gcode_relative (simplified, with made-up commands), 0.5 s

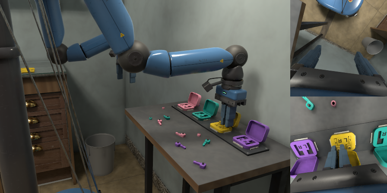R 526 -401 36, 0 0 -100, 11 99 0, 10. L 400 136 96, 0 0 -100, -19 98 0, 94. Base. Camera -99 -914 358, 48 83 -29, 87 -50 1

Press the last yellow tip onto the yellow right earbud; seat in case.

T1 G91 G1 X0.2 Y0.1 Z-1.5 A0.0 B0.1 C-0.5 S25.2
